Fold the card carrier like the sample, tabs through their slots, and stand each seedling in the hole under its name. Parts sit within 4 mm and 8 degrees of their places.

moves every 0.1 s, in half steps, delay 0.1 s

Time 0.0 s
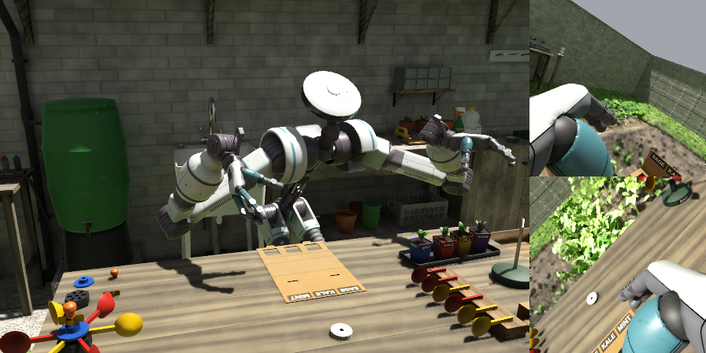C516 R504606557586548483461540417119t521486652i530630654m506630655e410656640 L684588596499549413403521513119t521513652i530370654m506370654e715638718

hold
B499499499
B497496498
B495492496
B492487494
B489483492
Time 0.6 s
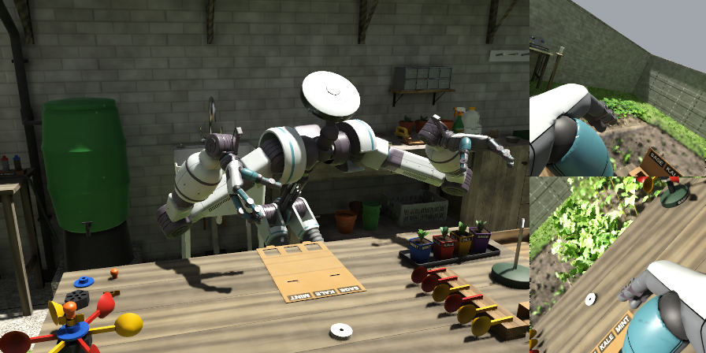C516 R500606557586548482460540417119t521486652i530630654m506630655e406656642 L681588595498549413403521514119t521513652i530370654m506370654e711638716

B486480490
B484476488
B481473486
B480471485
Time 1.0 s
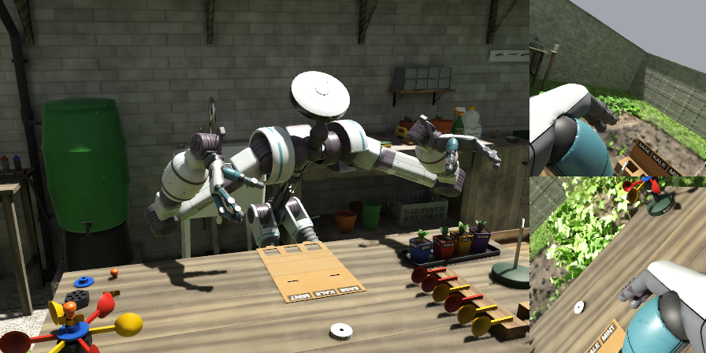C516 R483606559585548479458540419119t521486652i530630654m506630655e391656648 L665588591495549413404521517119t521513652i530370654m506370654e698638711

B478468484
B477466483
B476465482
B475464482
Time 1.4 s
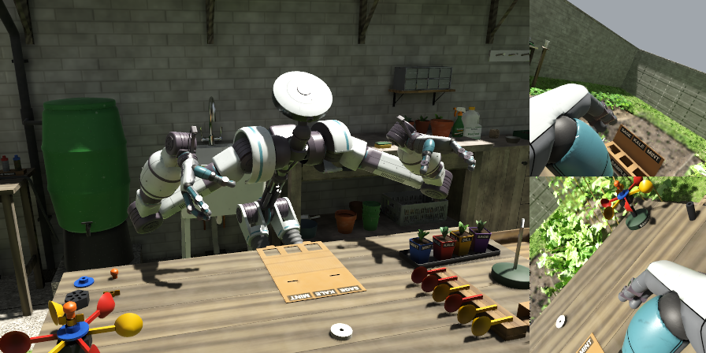C516 R458606564584548475454540421119t521486652i530630654m506630655e369656657 L641588587491549413405521522119t521513652i530370654m506370654e680638704

B474462481
B474462481
B474463481
B475463482
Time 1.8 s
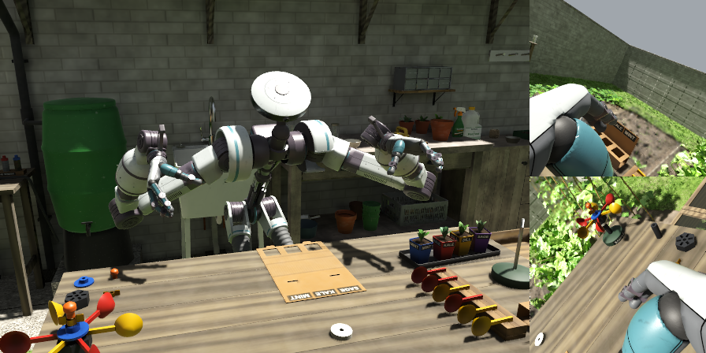C516 R429607571583548470449540424119t521486652i530630654m506630655e346656669 L613588583486549414406521527119t521513652i530370654m506370654e659638698

B475464482
B476466483
B478468484
B480471485
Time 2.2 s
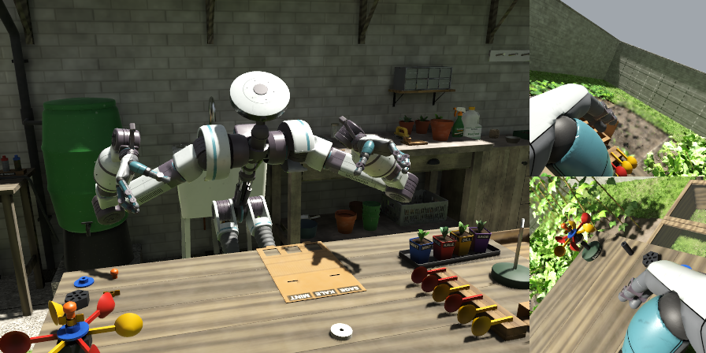C516 R402607579581548466445540427119t521486652i530630654m506630655e325656681 L586588581482549415408521532119t521513652i530370654m506370654e639638693

B482474486
B484476488
B486479490
B489483492
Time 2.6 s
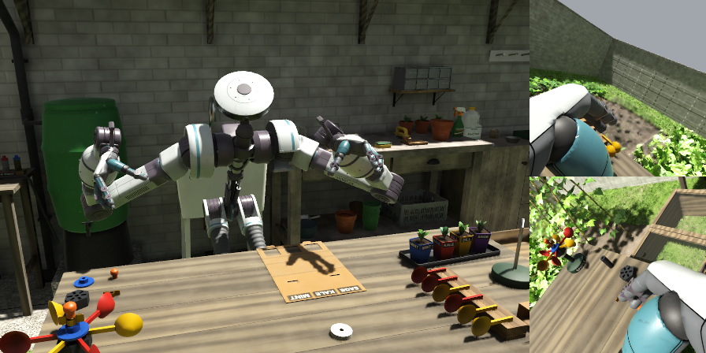C516 R383606585579548463442540429119t521486652i530630654m506630655e311656690 L567588580478549416409521536119t521513652i530370654m506370654e625638691

B492488493
B494492495
B497495498
hold
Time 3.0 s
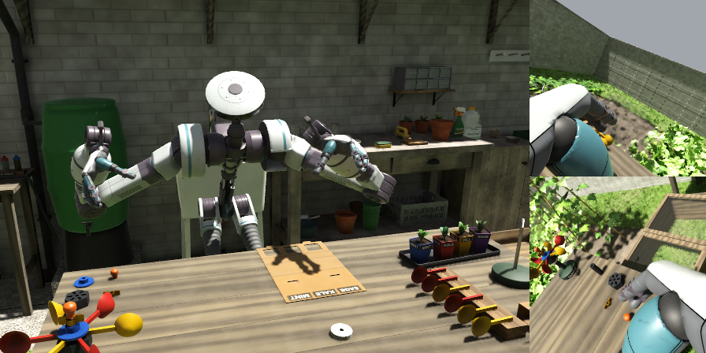C516 R374607589579548461441540430119t521486652i530630654m506630655e305656694 L558588580477549416410521537119t521513652i530370654m506370654e619638690

hold
hold
hold
hold
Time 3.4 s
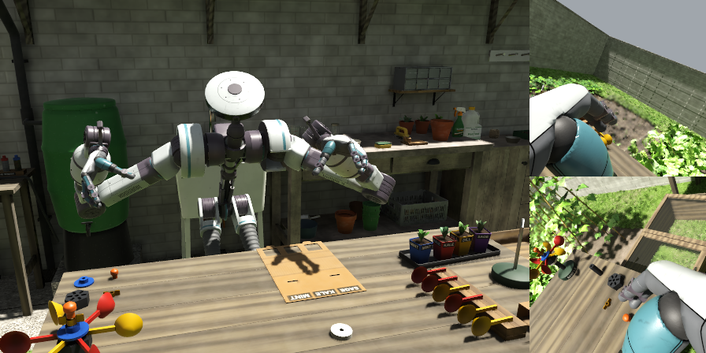C516 R374606588579548461441540430119t521486652i530630654m506630655e305656693 L559588580477549416410521537119t521513652i530370654m506370654e619638690

hold
hold
hold
hold
R500494500 L500492500e489512490
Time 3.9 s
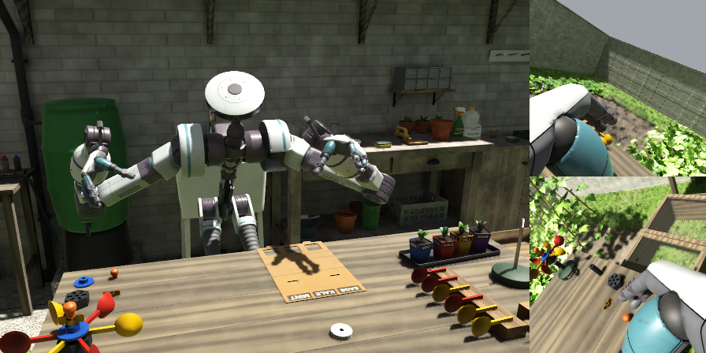C516 R374606588579548461441540430119t521486652i530630654m506630655e305656693 L559588580477549416410521537119t521513652i530370654m506370654e619638690

R499482502e501488496 L499482502e476524479
R499472502e502480494 L499472502e468520476
R500464500e501470496 L500462500e465510478
R500454500e499460496 L500454500e464500475
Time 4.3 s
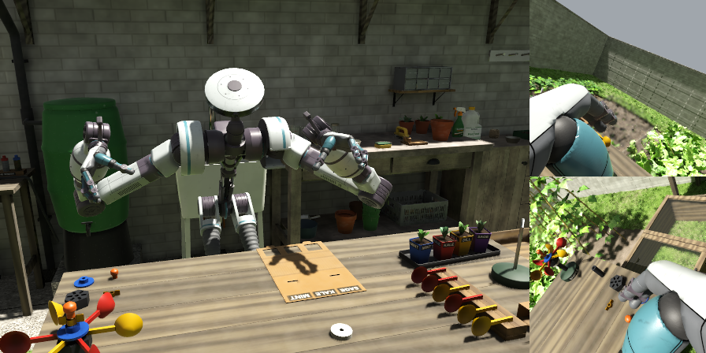C516 R374601589579548461441540430119t521486652i530630654m506630655e305651692 L558582581477549416410521538119t521513652i530370654m506370654e613641685

R500446500e497452490 L500448500e463492472
R500446500e497452490 L500446500498498499500e467486474
R500450500498500499500e498456495 L500448500e471482479
R500454500e499460497 L500454500e476480483
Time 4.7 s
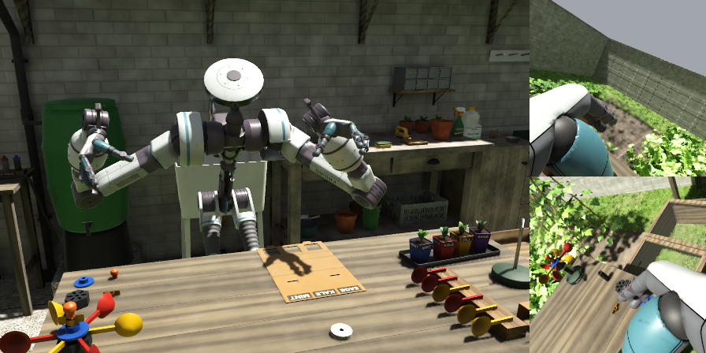C516 R374589589579547461441540430119t521486652i530630654m506630655e305641690 L558570581477549416410522537119t521513652i530370654m506370654e606638680

R500460500e499462497 L500460500e479480488
R500460500e499462496 L500460500e479480488
R500460500e499462496 L500460500e480478491
R500458500e499462496 L500460500e480476491
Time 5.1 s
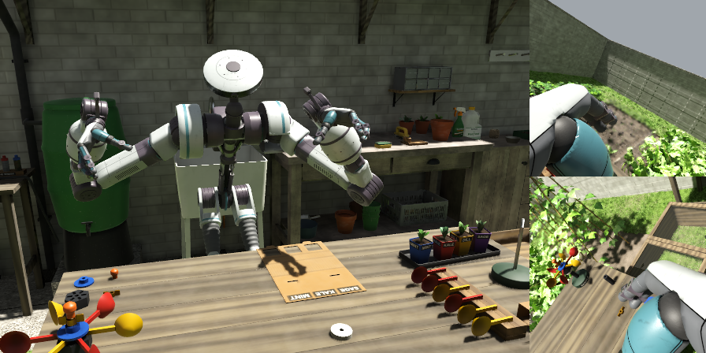C516 R374580589579547461441540429119t521486652i530630654m506630655e305632690 L558561581477549416410522537119t521513652i530370654m506370654e601633677

R500462500e501462498 L500460500e479476493
R499460502e501462498 L500458500e479474493
R499458502e501460498 L500460500e477476494
R500456500e501458498 L500456500e475474493
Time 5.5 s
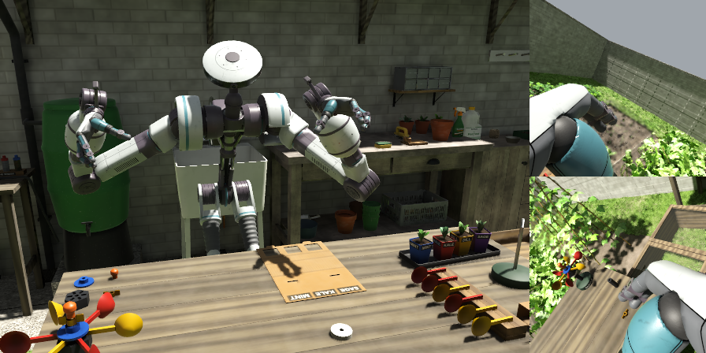C516 R374571589579547461441540429119t521486652i530630654m506630655e305624689 L558552581477549416410522537119t521513652i530370654m506370654e597628675

R500456500e500458500 L500456500e473472493
R498458499e500458500 L500456500e470474494
R500458500e500458500 L500458500e466476495
R500460500e501458503 L500460500e463478496
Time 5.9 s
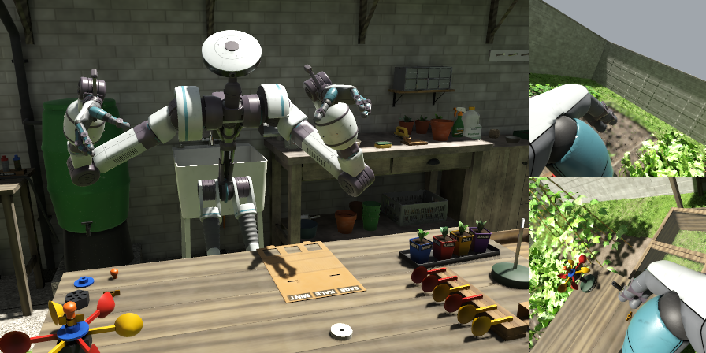C516 R374561589579547461441540429119t521486652i530630654m506630655e305614689 L558542581477548416410522537119t521513652i530370654m506370654e590622674

R501468498e502462507 L499472497e461484501
R501480498e503470510 L501484498e459494507
R501492498502500501500e502484505 L501494498502500501500e460506501
R500500500 L501504498e468512493
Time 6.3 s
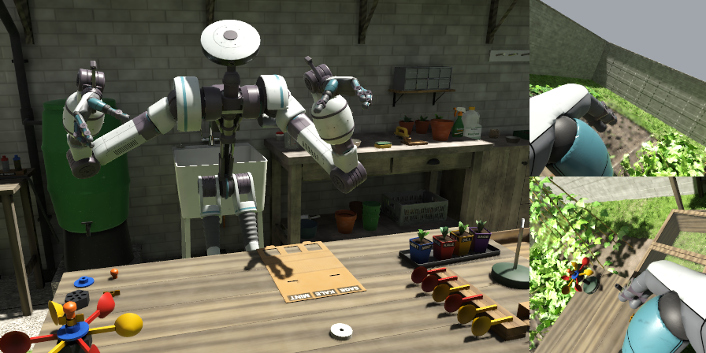C516 R374556589579548461441540430119t521486652i530630654m506630655e306608690 L558537581477549416410521538119t521513652i530370654m506370654e581620674

L501504496e486510493
R500498500
hold
hold
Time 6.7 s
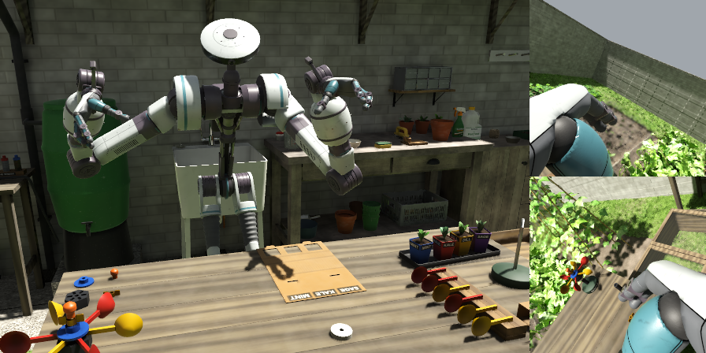C516 R374557588579548461441540430119t521486652i530630654m506630655e306608690 L559538580477549416410521537119t521513652i530370654m506370654e579622673

R500498500
R503498499
R509500499501498498500
R517502500504494495500
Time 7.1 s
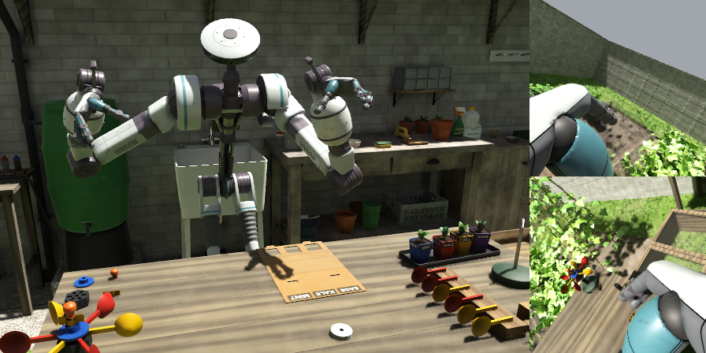C516 R375557588579547462442540429119t521486652i530630654m506630655e306608690 L559538580477549416410521537119t521513652i530370654m506370654e579622673

R525502500504492493500
R534502501505490491500
R540504501505488491500
R546504503506484489500e504500482
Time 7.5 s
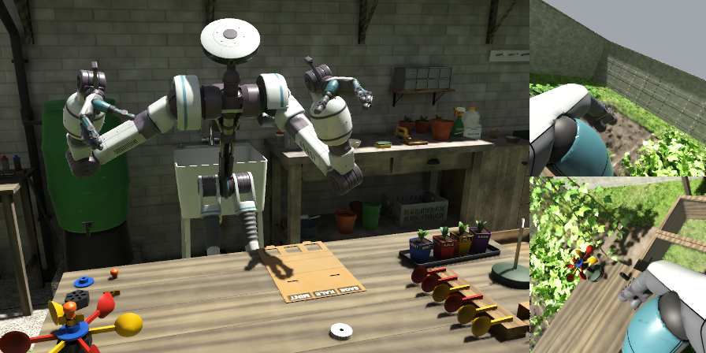C516 R382557589585544470450547427119t521486652i530630654m506630655e305607688 L559538580477549416410521537119t521513652i530370654m506370654e579622673

R553504506509482486500e505500479
R559504506510482482500e505500479
R563504509512480483500e505498479
R566502512515478482500
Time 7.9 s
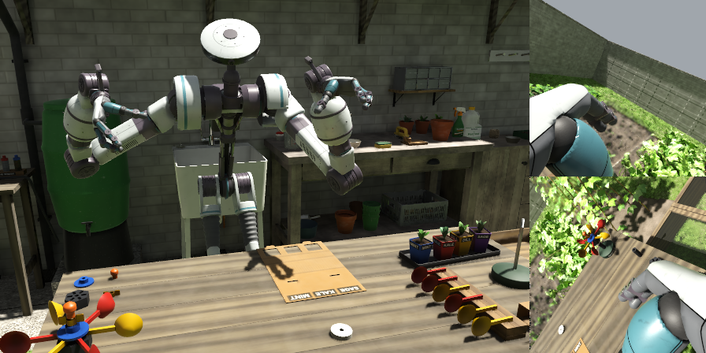C516 R395558591592536485466557425119t521486652i530630654m506630655e306607683 L559538580477549416410521537119t521513652i530370654m506370654e580622673

R571498516516476478500
R573500521519476477500
R574498524521476476500
R574492525524476474500
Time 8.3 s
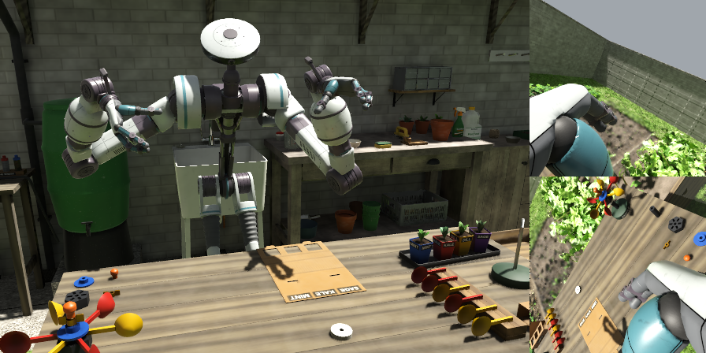C516 R412557596598520506490571431119t521486652i530630654m506630655e307605678 L559538580477549416410521537119t521513652i530370654m506370654e579622673

R572490529528474474500
R570488530530474474500
R567484532533476473500
R564480530537476473500e507490468
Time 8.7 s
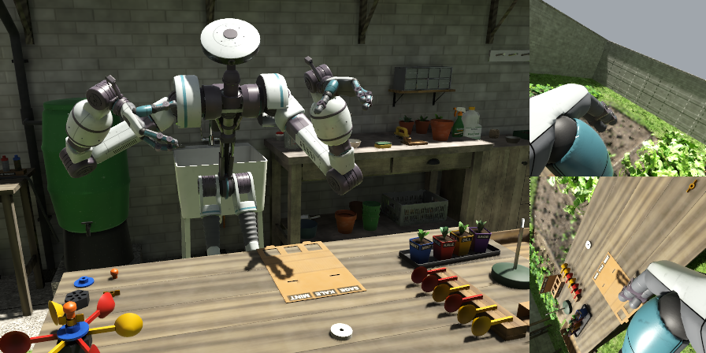C516 R427554604596497526516584449119t521486652i530630654m506630655e309603671 L559538580477549416410521537119t521513652i530370654m506370654e580622673

R560476529541476472500e505484468
R557474526543478473500e506484470
R552472520547480474500e506484470
R546470514551482475500e506482470
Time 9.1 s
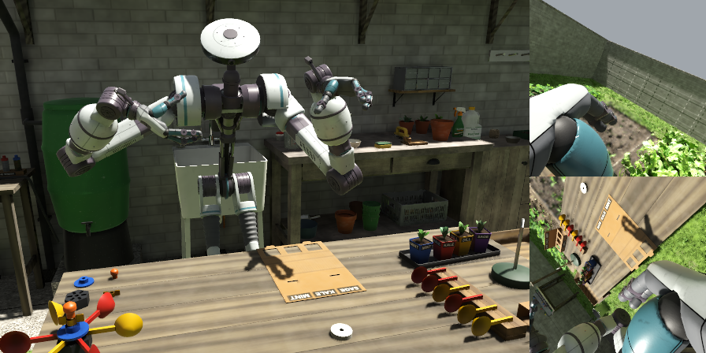C516 R439547610588468536540590483119t521486652i530630654m506630654e310599664 L559538580477549416410521537119t521513652i530370654m506370654e580621673

R540472505554484478500e503482472
R537472498558484480500e503478472
R534476488560486480500e503476473
R531478477563490484500e502476477
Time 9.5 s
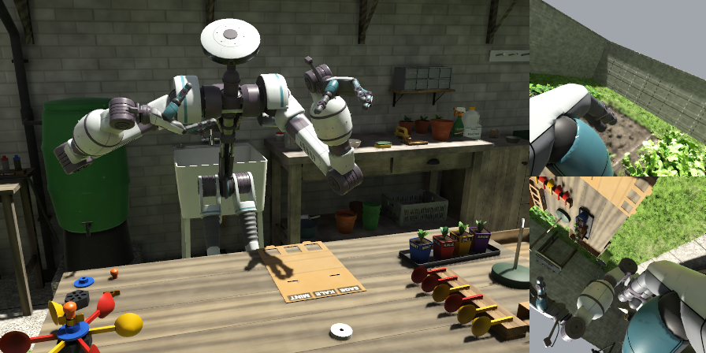C516 R447540610577441526554581525119t521486652i530630654m506630654e311594658 L559538580477549416410521537119t521513652i530370654m506370654e580622673

R529484466567492485500e502476477
R526492454568494487500e501474479
R527502441572498489500e503478480
R529510428580502489500e507484481
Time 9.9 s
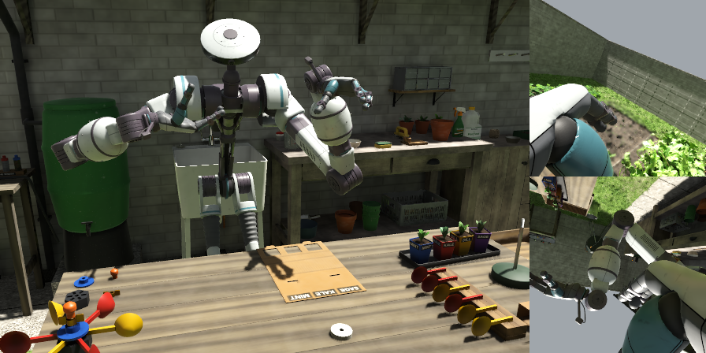C516 R453537598569428494558551563119t521486652i530630654m506630654e311589653 L559538580477549416410521537119t521513652i530370654m506370654e580621673

R538526416590504491500e515498475
R553538408596504493500e526514469
R570552414597504495500e538528462 L500502500
R584556429594502498500e547532457
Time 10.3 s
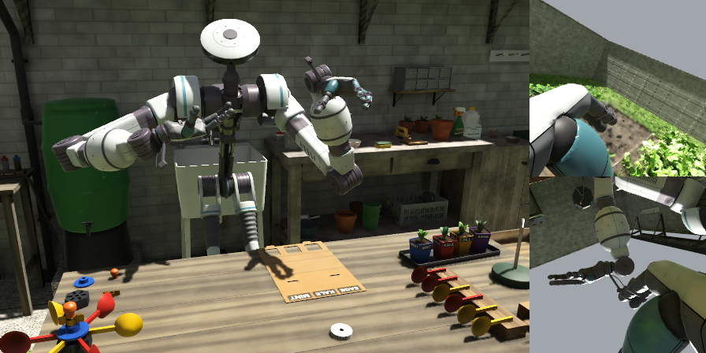C516 R464545577565445447562496579119t521486652i530630654m506630654e317592646 L558538580477549416410521537119t521513652i530370654m506370654e580621673

R594562450588498503500e553528451
R602562469578496508500e557520446
R603554489566494512500e558508444
R596548504554494514500e553496444
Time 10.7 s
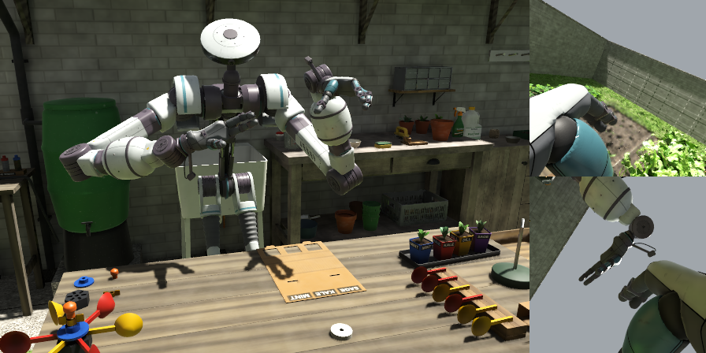C516 R486560569568487428561456566119t521486652i530630654m506630654e330597634 L558538580477549416410521537119t521513652i530370654m506370654e580622673

R588544514545494518500
R582542520538494519500
R574538525535494521500
R570540530533492522500
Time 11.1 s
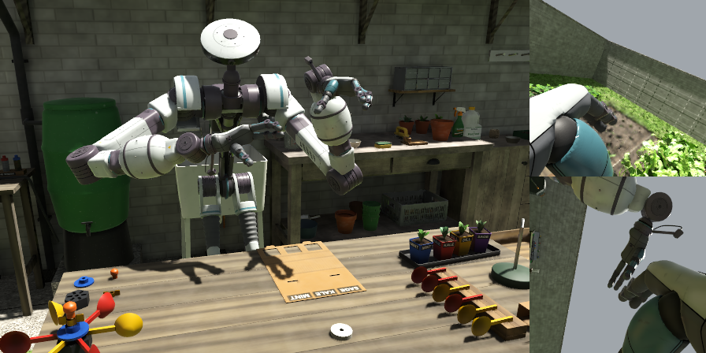C516 R504571573570518431566446553119t521486652i530630654m506630654e340594623 L559538580477549416410521537119t521513652i530370654m506370654e580622673

R565542533530494523500
R558544535528494524500
R550546538525494526500e538450458
R542544538522496527500e537448460
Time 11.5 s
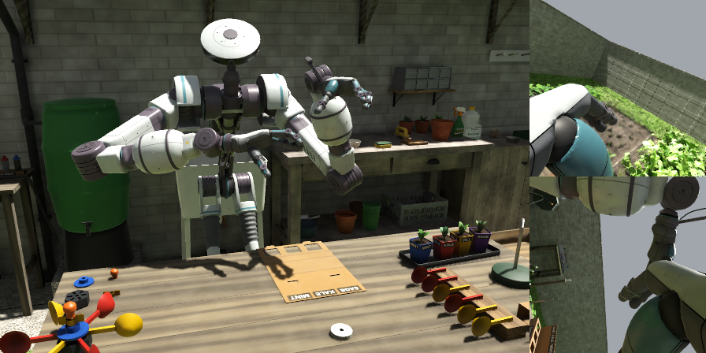C516 R516582580567543440573448545119t521486652i530630654m506630654e349587614 L559538580477549416410521537119t521513652i530370654m506370654e580622673

R536544538522498529500e538452462
R529546538522498529500e537452466
R524542536518498527500e534452469
R516544533516500527500e533454471
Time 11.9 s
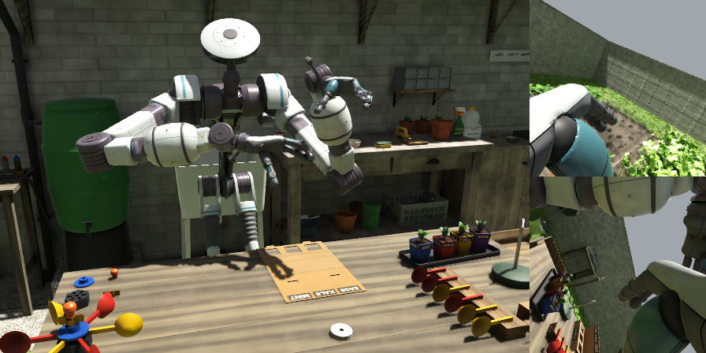C516 R522592588558563448581457539119t521486652i530630654m506630654e355580608 L559538580477549416410521537119t521513652i530370654m506370654e579622673

R510542531516502527500e533452473
R505538529514502526500e529454478
R499534527510502525500e527460482
R496534524510502525500e527462482
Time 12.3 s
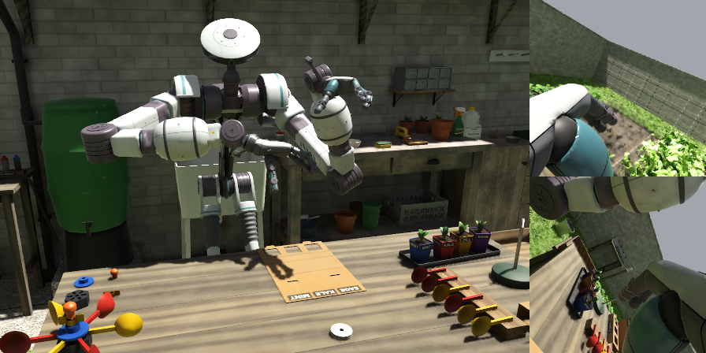C516 R523603595542579455590471533119t521486652i530630654m506630654e363569602 L559538580477549416410521537119t521513652i530370654m506370654e579622673

R493532521509502524500e527460484
R492528516507502522500e524462487
R490524516505502521500e521466488
R489522513506504519500e520470490
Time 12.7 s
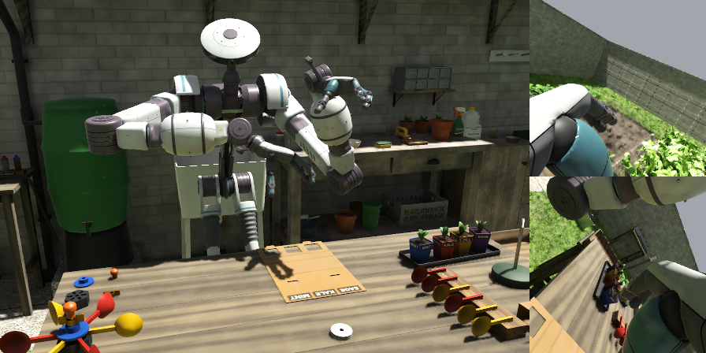C516 R520610599527587459594485531119t521486652i530630654m506630654e368561599 L559538580477549416410521537119t521513652i530370654m506370654e580622673

R490518511505504516500e518472491
R489516509504504514500e515474494
R489516507502502513500e515480494
R490510505502502511500e510482495
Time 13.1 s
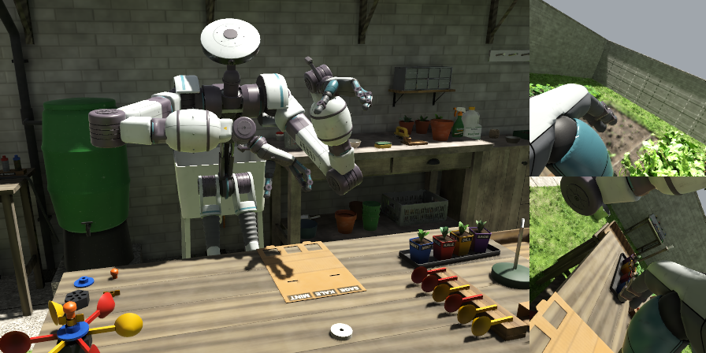C516 R517613601516590460596495528119t521486652i530630654m506630654e371556598 L559538580477549416410521537119t521513652i530370654m506370654e579622673

R492510506503502510500e508486496
R495504502500502506500e507488498
R497504503
R497504503501500503500
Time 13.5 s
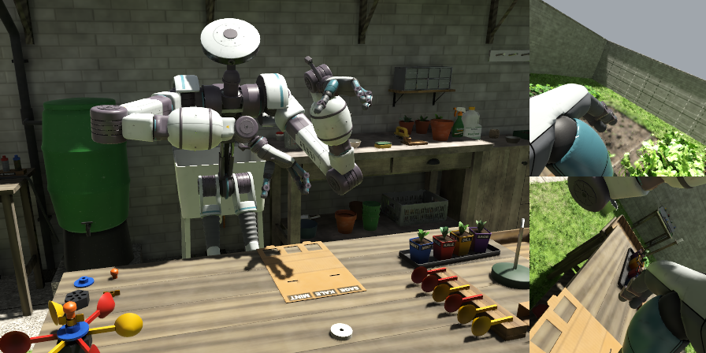C516 R516615602511591460596499527119t521486652i530630654m506630654e373554597 L559538580477549416410521537119t521513652i530370654m506370654e579622673

hold
hold
hold
Lm500501500
Li498500500m500515501
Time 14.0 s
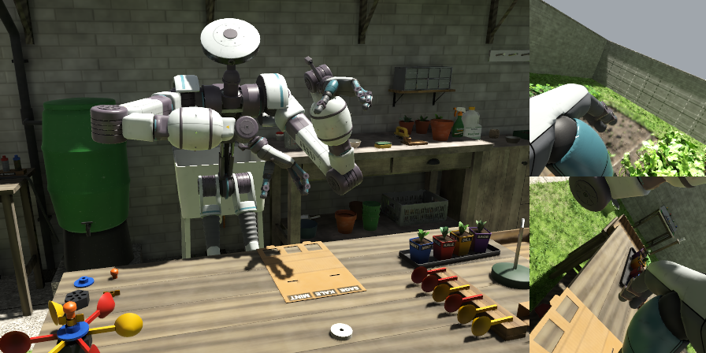C516 R515615602511591461596500527119t521486652i530630654m506630654e373554597 L559538580477549416410521537119t521514652i530370654m506370654e579622673

Li495500500m500553484
Li493500499m502570455
Li494500499m503553446
Lm502522461
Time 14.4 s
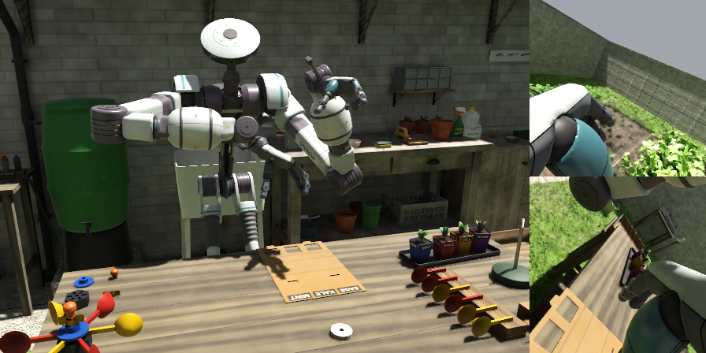C516 R515615602511591461596500527119t521486652i530630654m506630654e373554597 L558538580477549416410521537087t521514652i523371653m507441614e579622673

Lm501505483
Lm500502492
Lm500500494
hold
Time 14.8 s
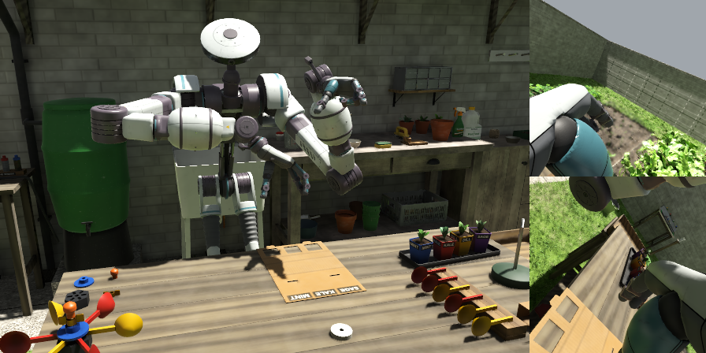C516 R515615602511591461596500527119t521486652i530630654m506630654e373554597 L559538580477549416410521537085t521514652i522371653m508446594e579622673

Ri499500500m500495500
Ri497500500m500471496
Ri494500499m501439476
Ri493500499m502437452
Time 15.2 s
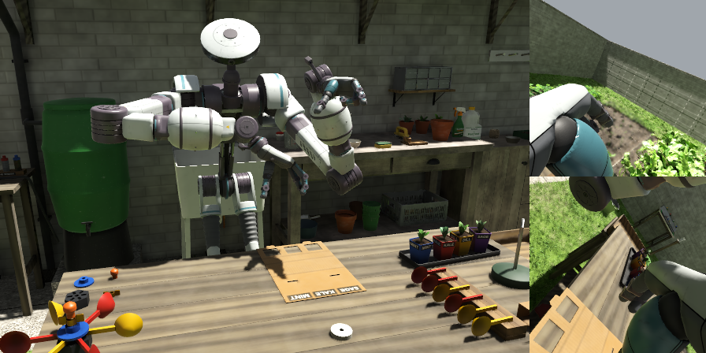C516 R515615602511591461596500527106t521486652i527629653m506596648e373554597 L559538580477549416410521537085t521514652i522371653m508445593e579622673

Rm502460448
Rm502484468
Rm501496489
Rm500498493
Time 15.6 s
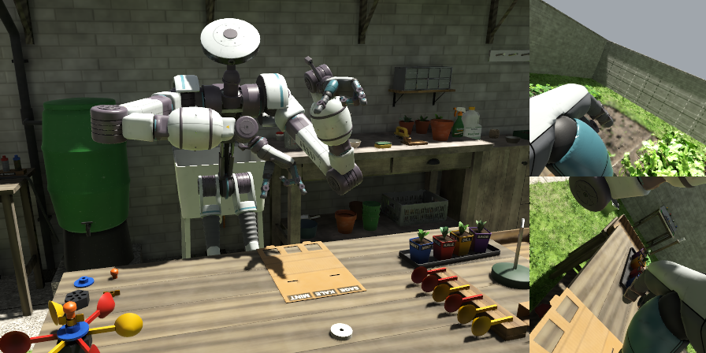C516 R515615602511591461596500527085t521486652i522629653m508555598e373554597 L558538580477549416410521537085t521514652i522371653m508445593e579622673

hold
hold
R500504500t500502501i500491502 L498512495500508494500t500498501i500509502
R500510500t500506501i500487502 L496526488502516488500t500494501i500512502
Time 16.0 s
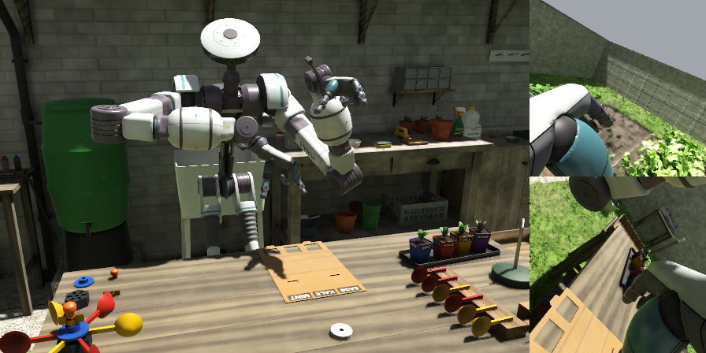C516 R515615602511591461596500527084t521486652i522627653m508555593e373554597 L558539580476550417411523540084t521514652i522373653m508445593e580622675

R502514501t500509501i500486501 L497538484501524485500t500491501
R503512499t500511501i500488500 L496542482501528484500t500494501
R501514498t500511501i500490500 L496546482502530482500t500496501
R500514500i500490500 L492544480501532479500
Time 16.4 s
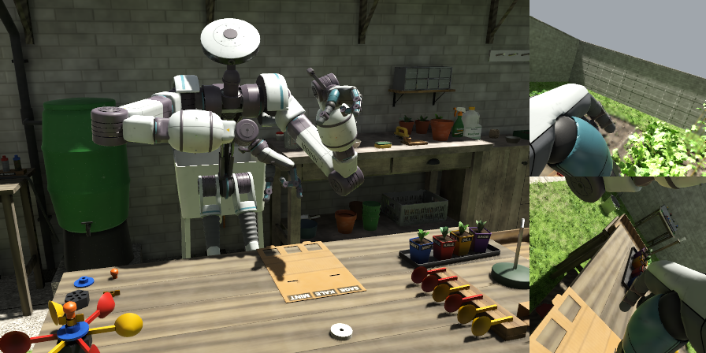C516 R515618602511591461596500527062t522500655i522610654m508554593e373556597 L557548576467555424424532556071t522506653i522383655m508445593e584626685

R500518500t500504498i500489500 L492546480501532479500
R500518500t500506499i500494500 L492546480500532481500
R500520500t500509499i500495500 L493548478502532482500t500500499
R500520500t499510500 L493548478502532482500t500498499
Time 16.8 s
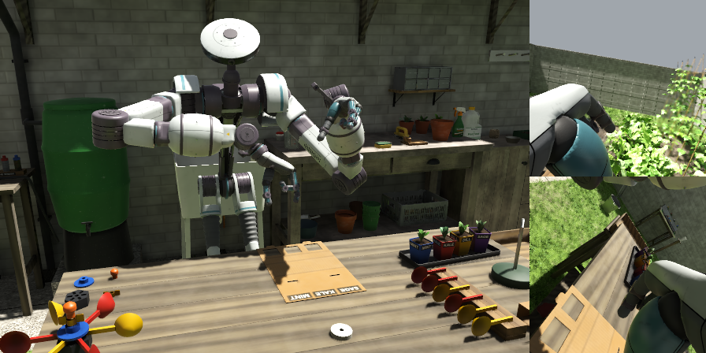C516 R515622602511591461596500527050t522507653i522600654m508554593e373559597 L554559572459562434445541573070t522505654i522383655m508445593e590627694

R500522500t500511500 L492546480500532481500t500499500i500502500
R498522499t500504500i500495500 L492546480501530479500t500494501i500507501m500500498
R498524499t501513499i501484498m501500497e500508500 L491546478503530480500t500499500i500499500m501500500
R499524497t500501500i499500500m501500500 L491546478502532482500m500500501
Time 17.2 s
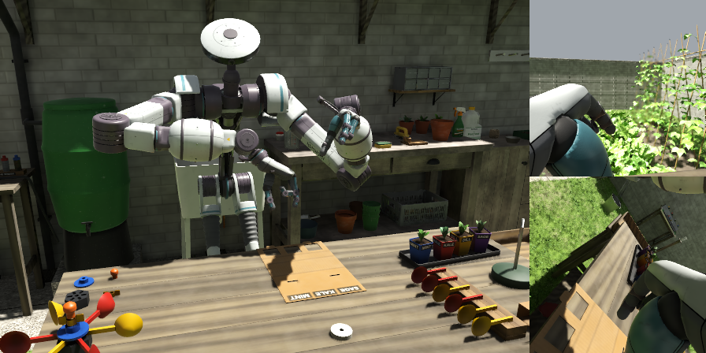C516 R515627602511591461596500527035t522517653i522592654m508554592e373561598 L552569568455570445470546583064t522500654i522386655m508445592e595624699

R501522498t500501500m500500501 L491546478502532482500
R502522501i499509501 L491546478503532480500
R500522500 L490546480503532480500
R500522500 L490544480500530481500
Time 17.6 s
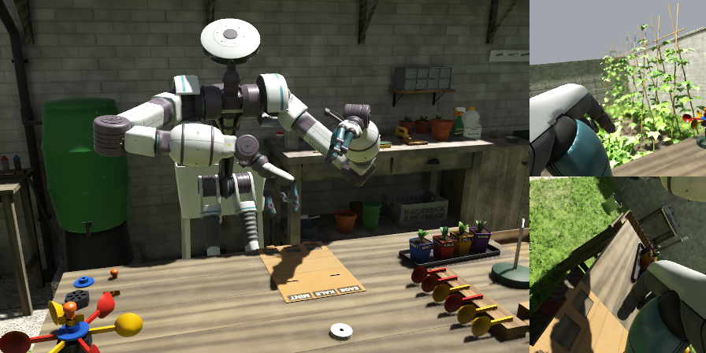C516 R515632602511591461596500527037t522519653i521597655m508554593e374564598 L550580564454578457498547588068t522502653i522382655m508445593e599619698

R500522500 L490544480500530481500
R500522500 L489546477503532480500
R498520499 L489546477503532480500
R498522499 L488546479503530480500
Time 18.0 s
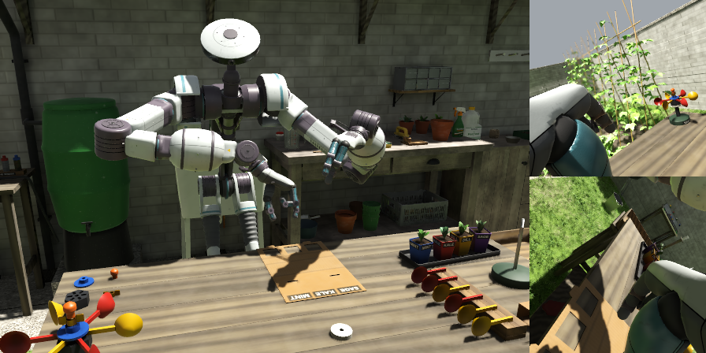C516 R515637602511591461596500527037t522519653i521598655m508554593e374567598 L548590560458585469526544586068t522502653i522382655m508445593e599615693

R500522500 L488546479503530480500
R500522500 L488544479503530480500
R500520500 L486546478503530480500
R500520500 L488548479503530480500
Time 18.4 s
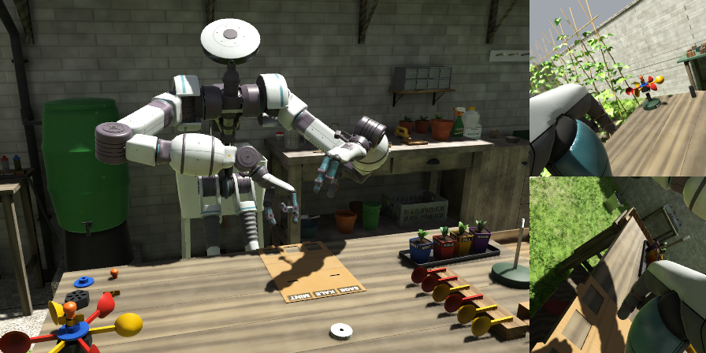C516 R515641602511591461596500527037t522519653i521598655m508554593e374571599 L546601556465591479551537578068t522502653i522382655m508445593e596612684

R500520500e502508501 L486546478503530480500
R500522500e502506501 L486546480503530480500
R500518500 L486546480503530480500
R500516500 L488546479503530480500
